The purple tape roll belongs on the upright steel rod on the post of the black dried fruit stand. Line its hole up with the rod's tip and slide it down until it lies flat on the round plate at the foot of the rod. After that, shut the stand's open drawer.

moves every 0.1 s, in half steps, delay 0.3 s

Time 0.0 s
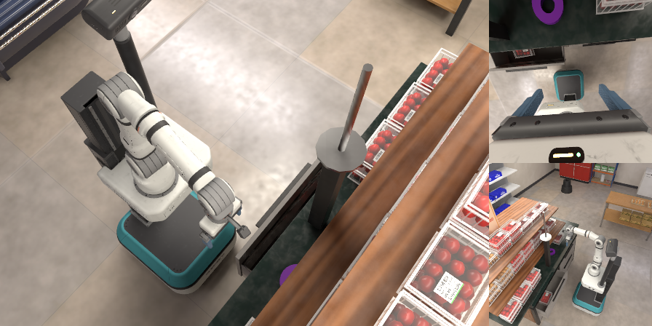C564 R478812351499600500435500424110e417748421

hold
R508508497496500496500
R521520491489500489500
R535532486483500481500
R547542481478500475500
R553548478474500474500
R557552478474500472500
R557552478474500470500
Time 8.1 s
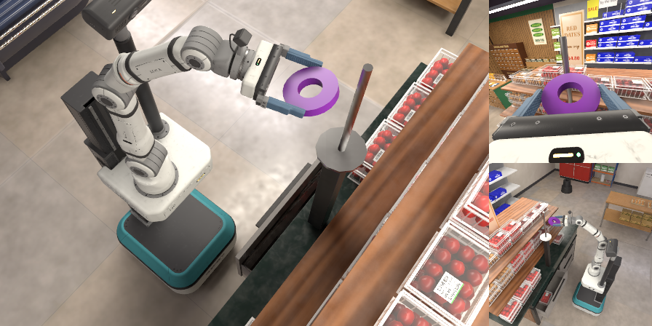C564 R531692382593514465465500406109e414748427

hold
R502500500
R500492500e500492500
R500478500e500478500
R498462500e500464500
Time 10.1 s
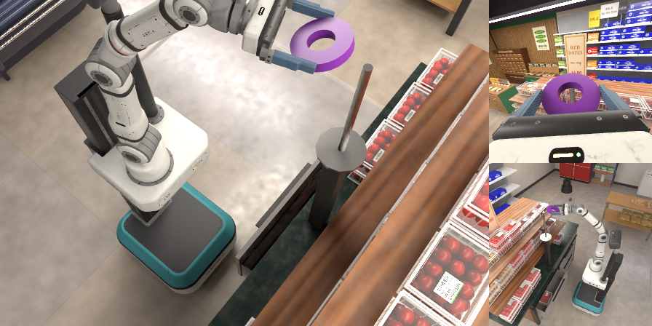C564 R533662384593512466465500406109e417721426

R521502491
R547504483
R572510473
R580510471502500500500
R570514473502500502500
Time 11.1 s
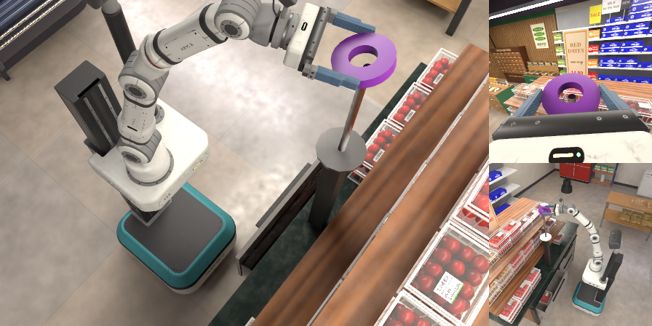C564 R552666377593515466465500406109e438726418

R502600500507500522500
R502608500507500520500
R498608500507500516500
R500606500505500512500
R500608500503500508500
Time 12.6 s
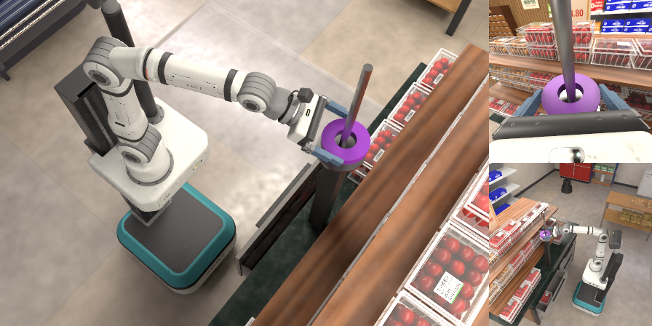C564 R554737376586540468465500406109e416722426

hold
hold
R500500500500500502510
hold
hold
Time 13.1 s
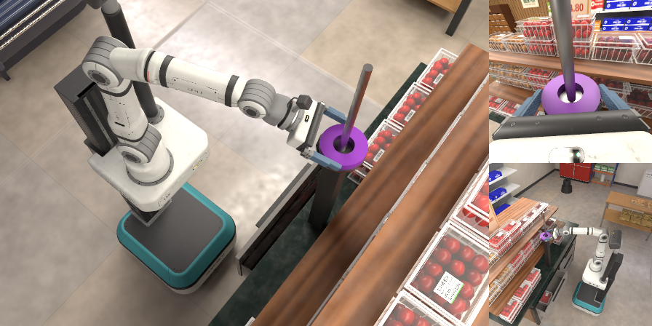C564 R554742376586540468465500406109e416722426

hold
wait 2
R475498510502500500500
R449498519
R420502531504500502500
R408512540506500502500
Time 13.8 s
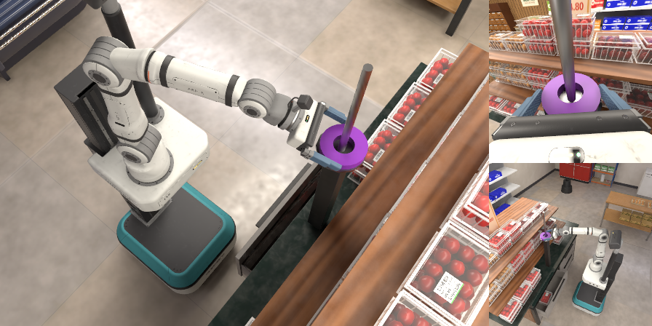C564 R554742376586541468465500406110e416722426

R411534546508498503500
R419554547510498503500
R437574548512498503500
R453588547514498503500
R471598546514496505500
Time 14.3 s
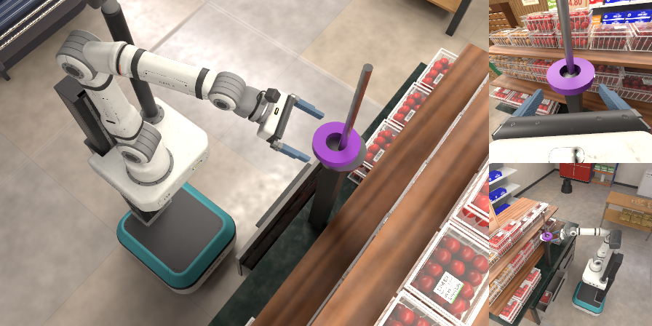C564 R535745384585543470466503406110e397722433

R483604543514496507500
R495606540512496507500
R501608540511496507500
R504608536511498509500
R506610534511498509500
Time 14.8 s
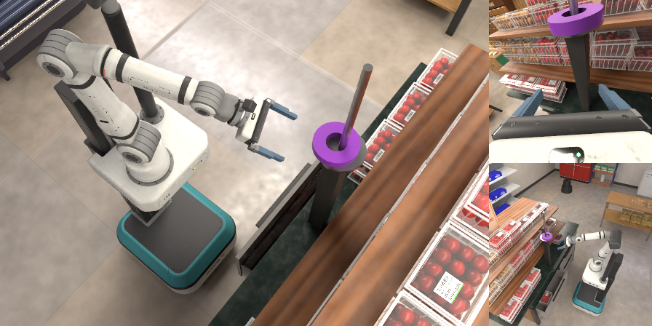C564 R523768396584549478468513406110e386725436

R508610532509498511500
R508610532509498511500
R508610532509500511500
R506612530507500514500
R504612528507500514500
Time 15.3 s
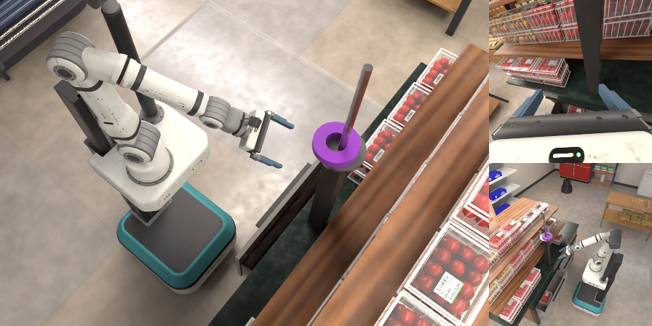C564 R524797405581557484468519407110e394723431

R502610528507502514500
R500610528505504514500
R500612526505504516500
R500612524503504516500
R498610524503504514500
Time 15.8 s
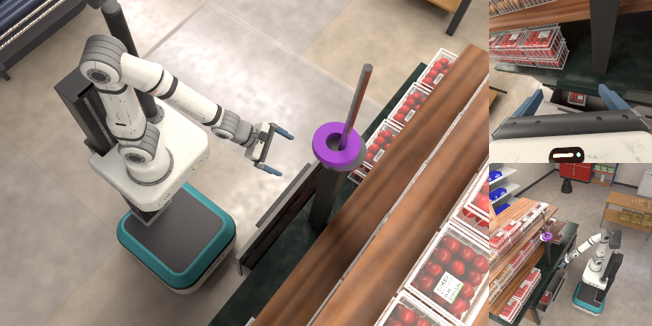C564 R525826412574567488465522409110e415722427

R494610526503506514500
R492610527503506514500
R492610527501506514500
R492610525499508512500
R490610527499508510500
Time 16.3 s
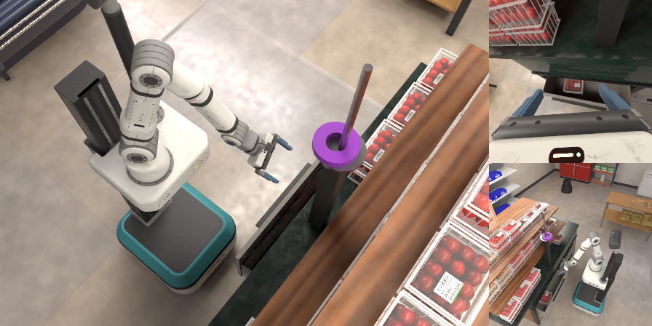C564 R524855419564576487459519411110e444727427

R490610527499508510500
R490608527497510508500
R492608527496510506500
R492608527494508504500
R495608522494508502500
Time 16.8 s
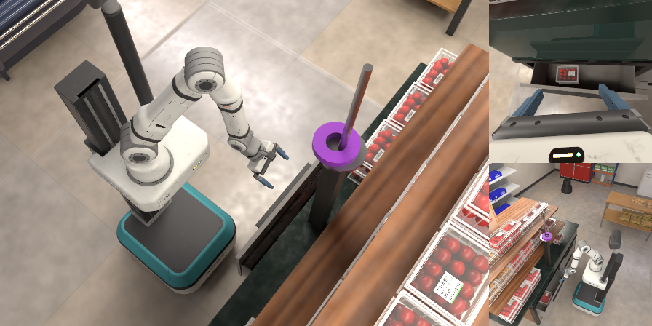C564 R522884426554582482451514414110e473744435

R497606522492508501500
R501606522492508499500
R505608520490508497500
R507608516490508495500
R511606511490506495500
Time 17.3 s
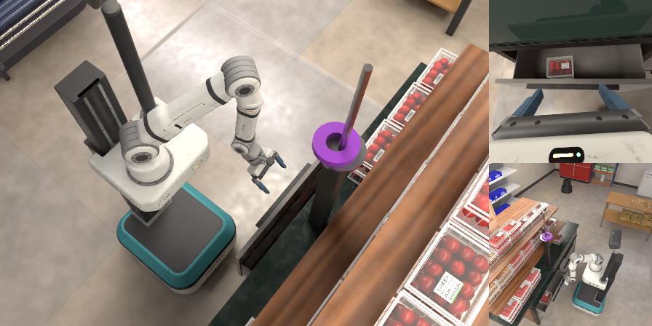C564 R520912432550583473443507418110e494770448

R513604509489506493500
R516602505489506493500
R516594503489504493500
R514576501492504495500
R510554499494502496500
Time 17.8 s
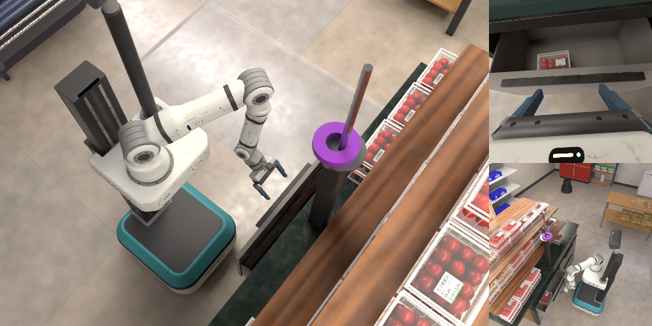C564 R522937435551578463439502421110e503802462

R506528500
R502510500500500498500
hold
hold
R513498487
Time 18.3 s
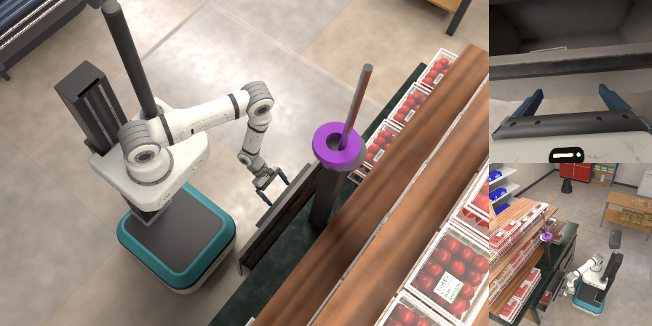C564 R526958436553572455436499423110e504823466

R528498474
R536500470
R534500472
R538498467
R555498454
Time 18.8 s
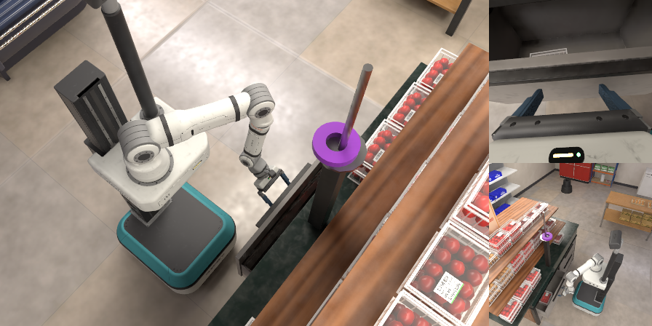C564 R529958433553572455436500423110e505823462

R570498441
R576498435
R578498433
R578498435
R570496441
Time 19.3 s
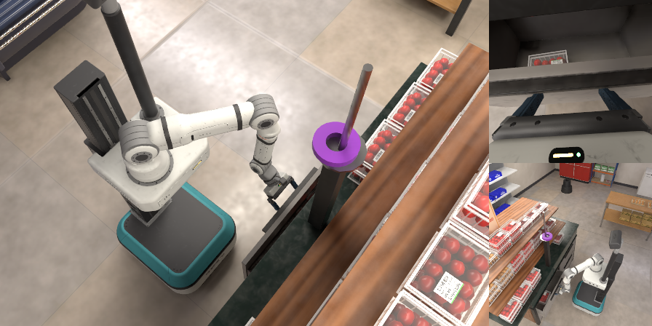C564 R539958425552573456435500424109e508822451

R561496450
R548496461
R536496470
R527496478
R523496482
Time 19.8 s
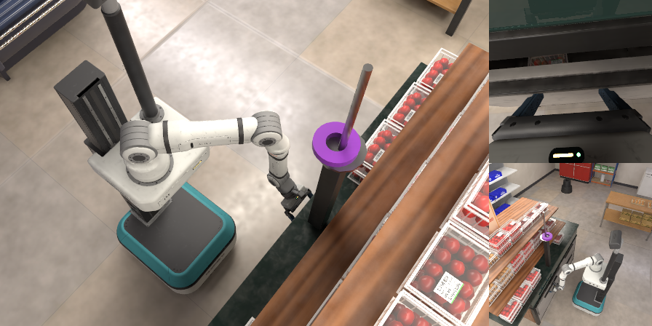C564 R555958411552573456435500424110e511823436

R521496485
R519496485
hold
hold
R496488504
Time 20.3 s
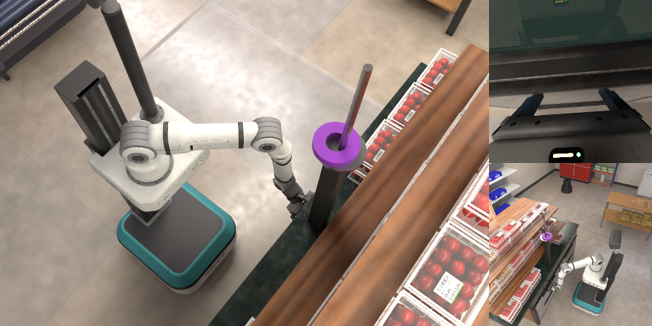C564 R559958407552573456435500424110e511824432

R475480522
R449478545
R438476556
R445478550
R456484535
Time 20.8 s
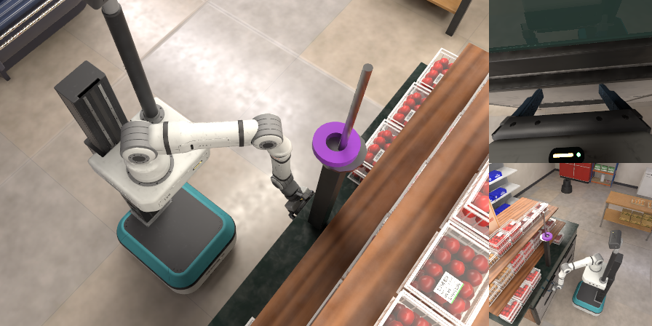C564 R556956410553572456436500424110e511822434

R475492520
hold
hold
hold
hold
